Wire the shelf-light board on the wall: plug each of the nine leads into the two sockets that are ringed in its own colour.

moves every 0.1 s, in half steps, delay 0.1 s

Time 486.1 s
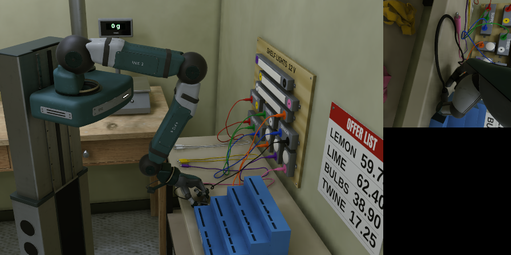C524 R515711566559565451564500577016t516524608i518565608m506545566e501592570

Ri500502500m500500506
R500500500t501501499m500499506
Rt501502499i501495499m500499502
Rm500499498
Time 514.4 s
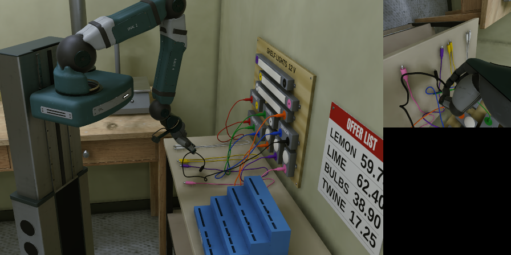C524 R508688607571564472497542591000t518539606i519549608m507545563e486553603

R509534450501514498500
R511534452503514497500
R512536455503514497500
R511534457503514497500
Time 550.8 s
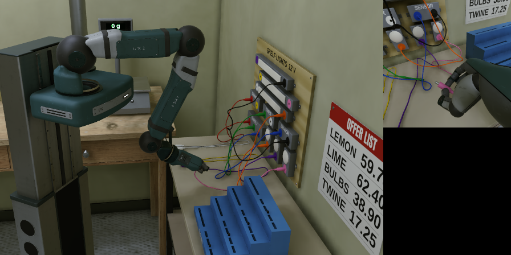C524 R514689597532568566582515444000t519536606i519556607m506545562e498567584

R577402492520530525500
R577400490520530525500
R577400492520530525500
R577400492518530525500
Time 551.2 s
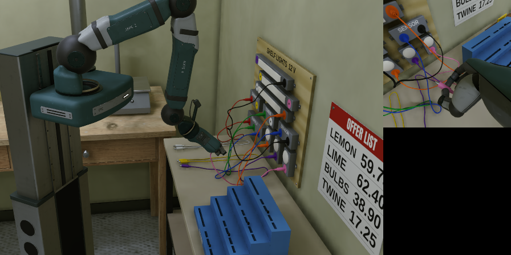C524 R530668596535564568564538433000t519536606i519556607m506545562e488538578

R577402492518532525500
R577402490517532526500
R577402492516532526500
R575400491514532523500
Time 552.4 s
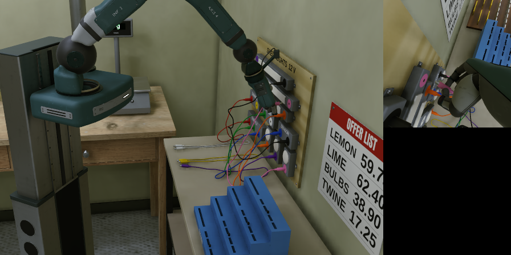C524 R574631596544563564513566426000t519536606i519556607m506545562e478523573

hold
hold
hold
hold
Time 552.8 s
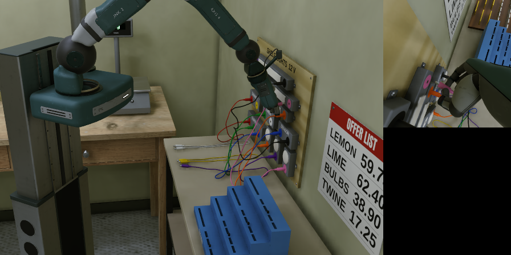C524 R574631596544563564513566426000t519536606i519556607m506545562e478523573

hold
hold
hold
R509502506496494505500
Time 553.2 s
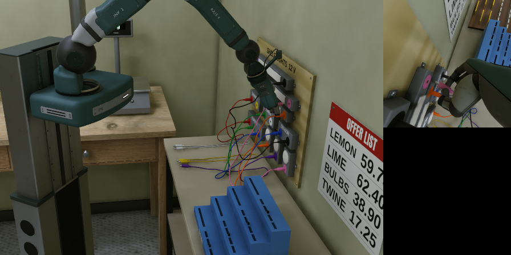C524 R574631596544563564513566426000t519536606i519556607m506545562e478523573

R520504510494488510500
R522506511494488509500
R516504504
R510500502
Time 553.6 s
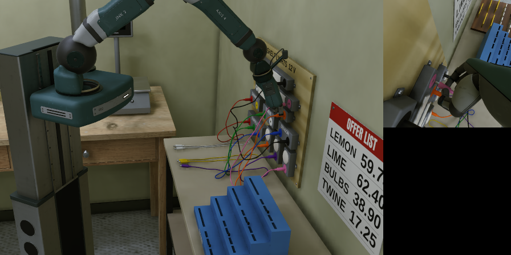C524 R578633598536567565515564425000t519536606i519556607m506545562e481527574

R509498499
R508500501
R508500501
R507496499
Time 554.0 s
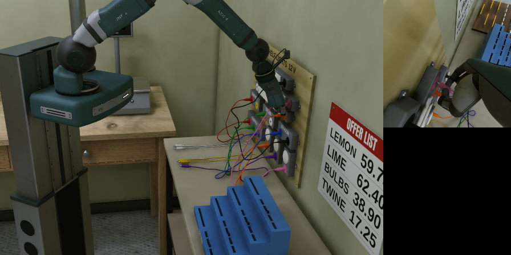C524 R579633598536567565515564425000t519536606i519556607m506545562e482528574

R506494496
R507492494500502500500
R505490493
R505488493
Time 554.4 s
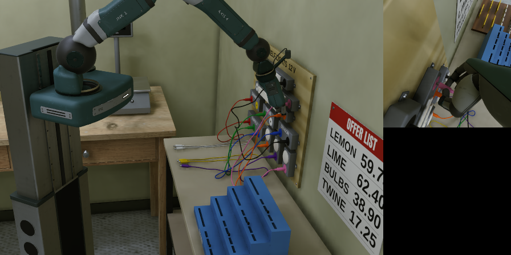C524 R579632597537567564514564425000t518536606i519556608m506545562e482528574

R504490495
hold
R503496499
Rt503522485i505477481
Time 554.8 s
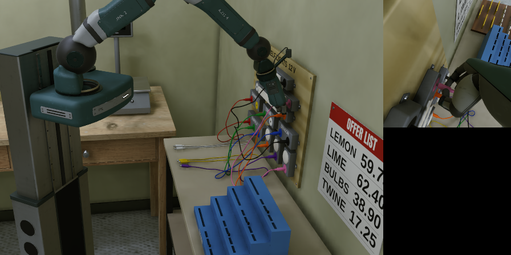C524 R580631597536567564514564425000t518536606i519556608m506545562e482528574

hold
R503496499
hold
hold
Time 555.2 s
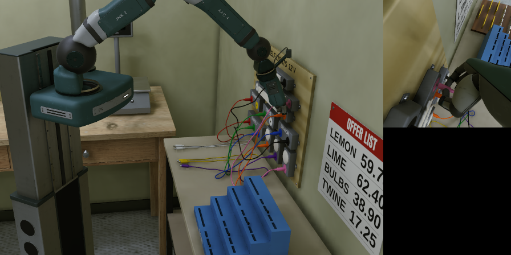C524 R580631597536567564514564425000t518536606i519556608m506545562e482528574

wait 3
R504494500
hold
R508492501
R510492502
R512492503
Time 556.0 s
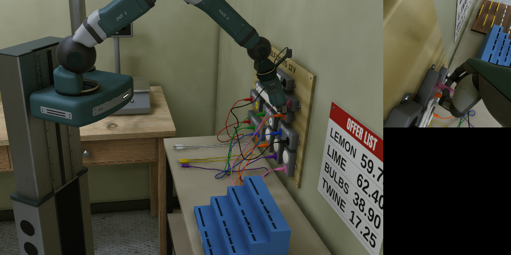C524 R580631597536567564514564425000t517536606i519556608m506545562e482528574

R514494503
R516494504
R516492502
R518492503
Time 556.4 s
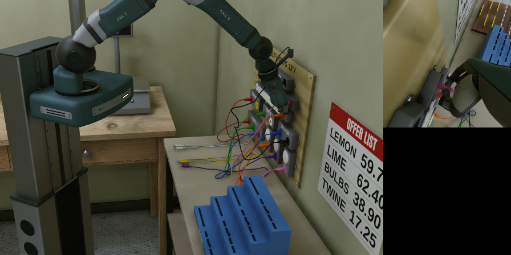C524 R581631597536567564513565425000t517536606i519556608m506545562e483529574

R518494503
Rt504523484i505478483
R517494505
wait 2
R504498501501500498500t503514492i503485491
R492500499500500500500t501503499i501497499
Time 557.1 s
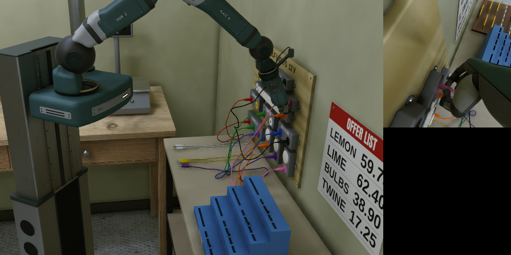C524 R581631597537567564513565425000t516537606i518557608m506545562e483529574

R490500498t500498500i500501500
Rt499496500i499504500
Rt499492499i499509499m500499502
Rt500489501i499511498m500499506
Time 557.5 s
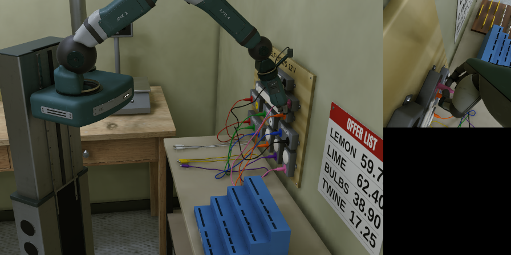C524 R580631597536567564513565425004t516534606i518559609m506545563e482528574

Rt501494501i499507499m500498507
Rt501498501i499502500m500499507
R499498497500502500500t500498500i499502501m500500506
R489488489i500502500
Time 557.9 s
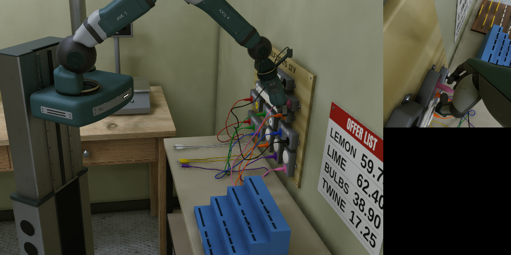C524 R580631597536567564513565425014t517526607i517568608m506543570e482528574

R476476480500504500500
R451462476t500499500m500500501
R429458478500500500500m500500501
R412476493494484498500
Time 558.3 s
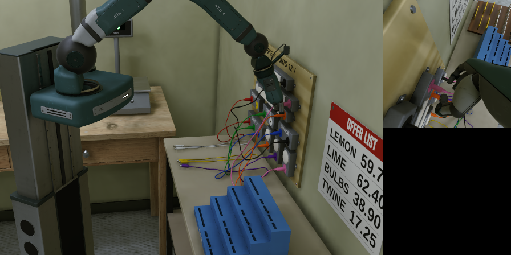C524 R573626593538567564512565425017t516524607i517570608m506543574e474519571

R407502510489466496500
R420530528483452493500
R434550540480444490500
R440562547478440489500
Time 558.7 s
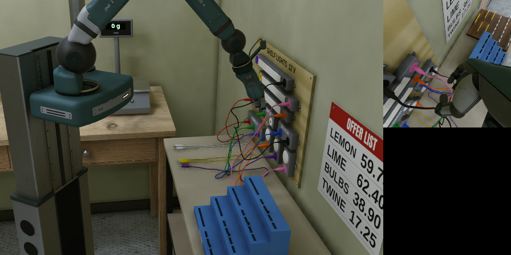C524 R555627596525572565533557425018t517524607i517570608m506543574e467514572

R442562548478438489500
R443560546478440489500
R445558547479440487500
R445558547479440487500
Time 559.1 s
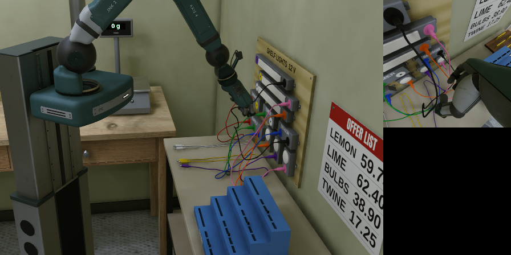C524 R543641604504580560568542439018t517524607i517570608m506543574e470516577

R445558547477440487500
R445558547477440487500
R446556547478442485500
R446556547478442485500
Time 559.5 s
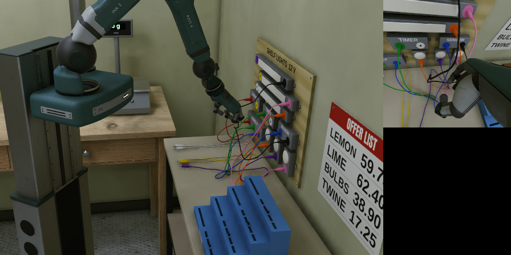C524 R531653613489589544591526469018t517524607i517570608m506543574e473521584

R445556545478442485500
R447556546479442483500
R447554546479442483500
R445554547479442483500
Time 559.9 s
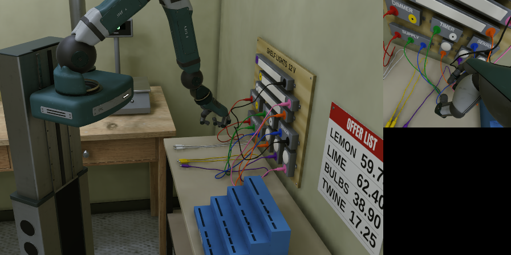C524 R520665621486596524599513507018t517524607i517570608m506543574e476528593

R445554547480442481500
R447554546480442481500
R447552546480442479500
R447552546480442479500
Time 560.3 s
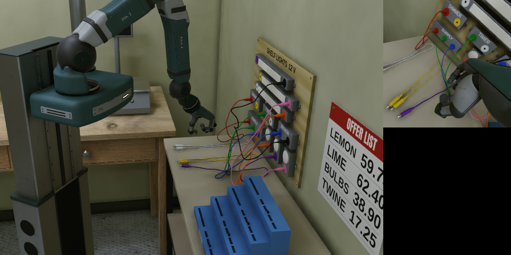C524 R510676629493600505589504546018t517524607i517570608m506543574e477537604

R448554544482444480500
R451564541484448481500
R455574536486454481500
R471580525492470488500
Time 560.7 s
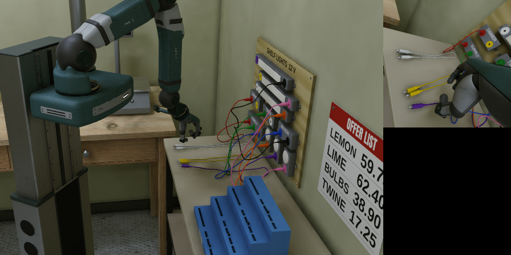C524 R500689637509599492565500576018t517524607i517570608m506543574e476550615

R487576512496486494500
R494558504
R497538501
R497518501
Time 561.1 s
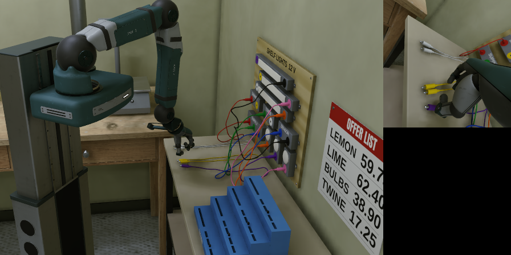C524 R498703639514599490557501582018t517524607i517570608m506543574e478562619

hold
R500500500
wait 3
R500498500
hold
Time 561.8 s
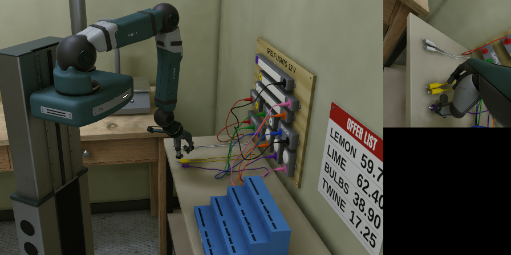C524 R498704639514599490557500582018t517524607i517570608m506543574e478563619

hold
hold
R496514499
R495528496501498498500
R497532497
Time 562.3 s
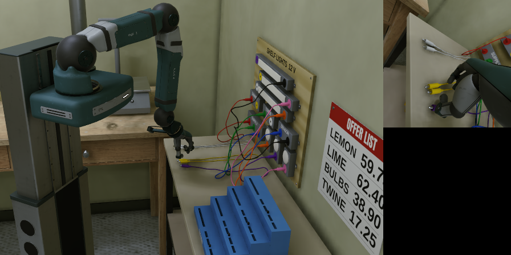C524 R497706639514599490557500582018t517524607i517570608m506543574e478566620

R499526497
R500518500
R498510499
R492504499
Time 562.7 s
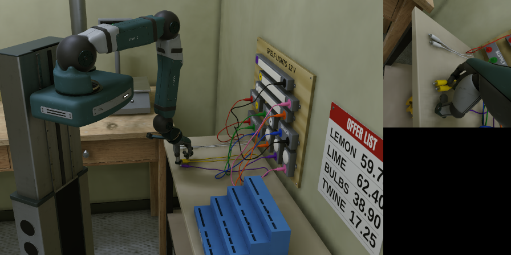C524 R497711639515598491556499583017t517524607i517569607m506543574e479570620

R484502496
R481502494499498502500
R480502496
R482502497500496500500
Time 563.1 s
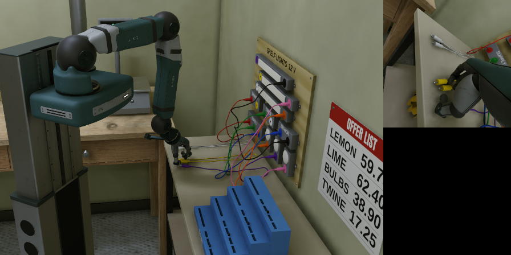C524 R494711638514599491556500583018t517524607i517570607m506543574e478570621

R484502496i499501501
R489502496
R494498498
R498492499
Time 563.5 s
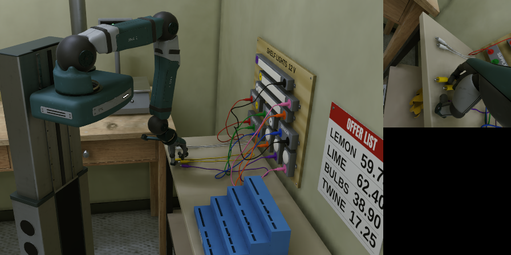C524 R492711637515599491555499584018t517524607i517571608m506543574e477571622

R502482501i500499500
R500476500
R500476500
R500486500
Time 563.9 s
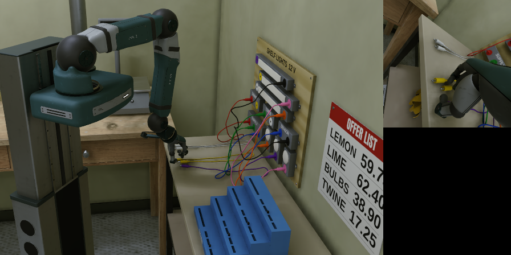C524 R491707637515599491555499584018t517524607i517570608m506543574e477567621

R500494500
hold
hold
R499506513496486494500
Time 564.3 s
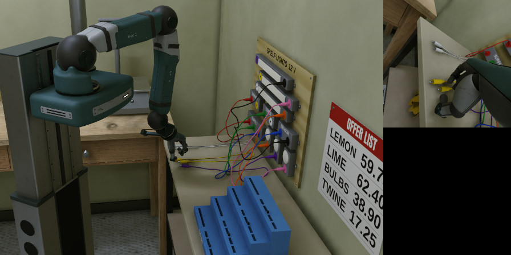C524 R491706638515599491555499584018t517524607i517570608m506543574e477566621

R498512527492474488500
R497522529491474485500
R497528523494480489500
R498526510
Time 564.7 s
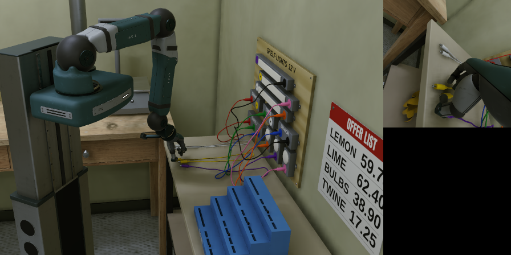C524 R492710642524596489540500592018t517524607i517570608m506543574e475570624

R499518504499496497500
hold
hold
R500500500
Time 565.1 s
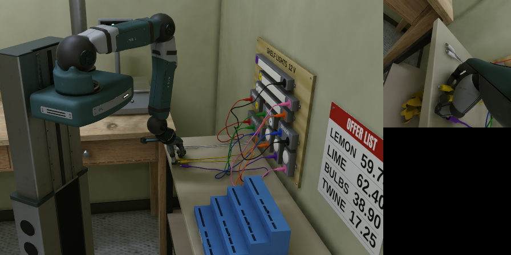C524 R492712643526596489538500592018t517524607i517570608m506543574e474573625

hold
Rt501505500i501495500
hold
Ri501495500
Ri500495500
Rt500501500i500495500
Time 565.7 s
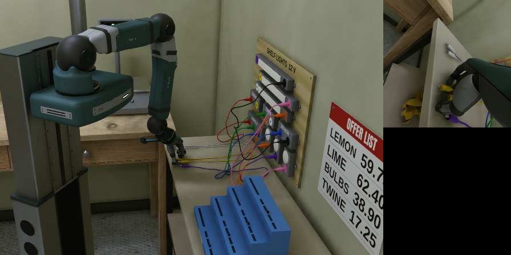C524 R492712643526596489539500592011t517528607i518565608m506543574e474573625

Rt500502500i500495500
Rt500503500i501495500
Rt500504500i501495500
Rt500504500i501494500
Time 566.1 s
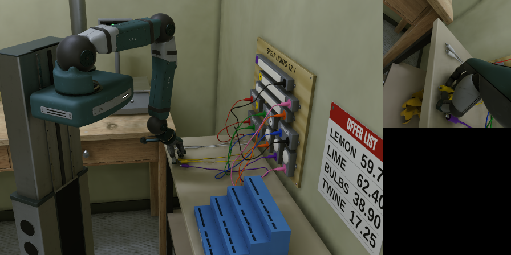C524 R492712643526596489539500592006t517531607i518559608m506543574e474573625

Ri500497500
Rt500502498i500497498m500500499
Rt501505496i501494495m500500497
Rt501508495i502491494
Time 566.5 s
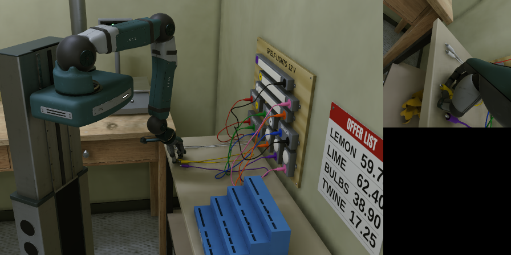C524 R491712643526596489539500592002t517533606i518557608m506543574e474573625

Rm500500497
Rt501509497i502490495m500500497
Rm500500497
Rm500500497
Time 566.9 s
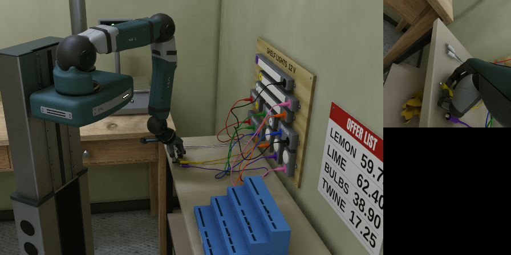C524 R492712643526596489539500592000t518534606i519556608m507544570e474573625

R500498500m500500497
R499484502503504503500
R500472506506512507500t500508496m500500497
R498476514514524514500
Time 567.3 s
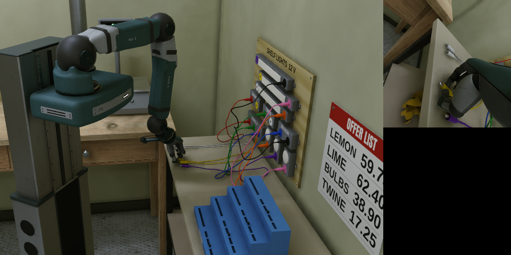C524 R491710643524597490541500591000t518535606i519556608m507544566e474570625

R495490522521534522500t500507496m500500497
R495498528524542527500t500507497m500501498
R495500528526544528500
R495502528527544528500m500501499
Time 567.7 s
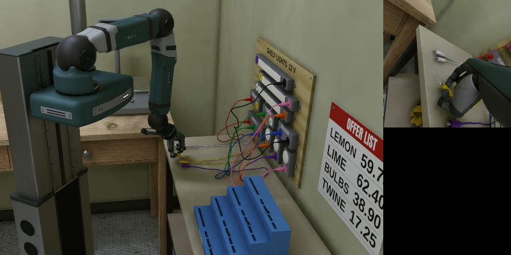C524 R490708648507600500562496578001t518534606i519556608m507544563e473569625

R493502527527544528500
R495502528526540528500
R496502526523536524500
R496510516519530518500
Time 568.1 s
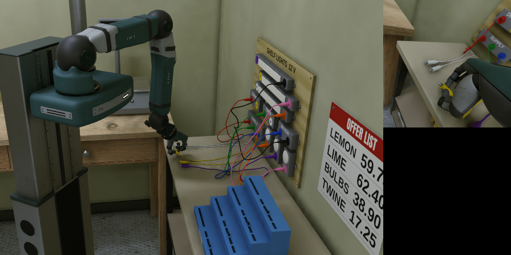C524 R488709655490598519583498555001t518535606i519556608m507545563e472571627

R497516507518524514500
R500516504526528510500
R502514505534534512500
R503512503540538512500
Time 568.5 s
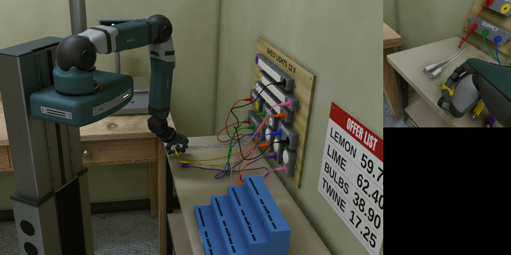C524 R488711658486592537593499537001t518535606i519555608m507545563e472578627

R504510501542536513500
R503508499539528509500
R503506499533520505500
R503506499523512503500
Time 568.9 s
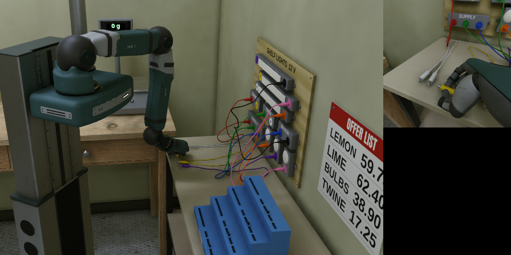C524 R488712659491577564599500515001t518534606i519555608m507545563e472587627

R503506499513508501500
hold
hold
R498502499500500500500
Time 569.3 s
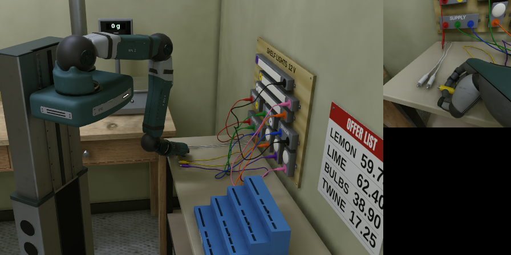C524 R489712659493571570600500510001t518534606i519555608m507545563e473590627

hold
Rt501510495i502490494m500500501
Rt502517490i504483488
Rt503523485i504479483
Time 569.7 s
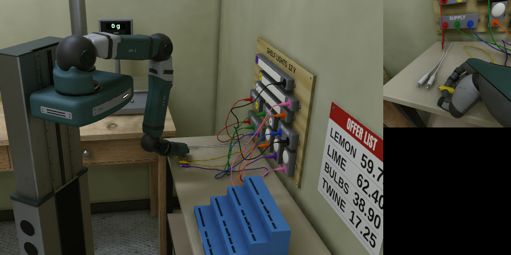C524 R489712659493571570600500510001t518534607i521555608m507545563e473590627

hold
Rt503524484i505477482
Rm500500499
hold
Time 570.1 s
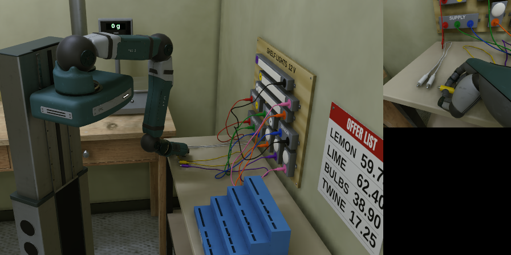C524 R489712659493571570600500510001t518535606i519555608m507545563e473590627

R500498500
R500478500
R502452501499502502500
R517432505504510510500
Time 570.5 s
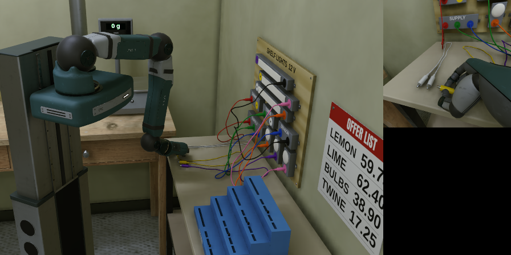C524 R489710659493571570600500510000t518535607i519555608m507545563e473585627

R536426508511520520500
R556432512516532530500
R568444514518540540500
R575448517521544543500
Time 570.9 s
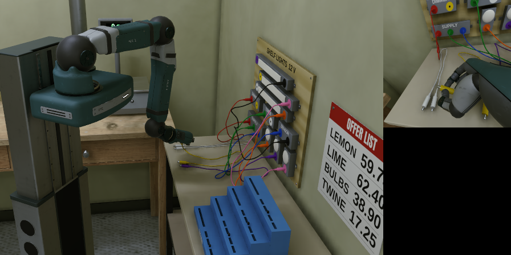C524 R497695662494564577598517493000t518535607i519555608m507545563e475570624

R577448518522546541500
R579446517522546541500
R579446517520548541500
R579446517521548539500
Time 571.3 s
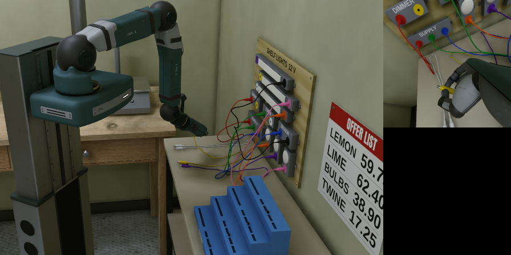C524 R513684666504550586582548468000t518535607i519555608m507545563e476558619

R579444517521548539500
R579444517521550539500
R579444517520550536500
R581444518520552536500
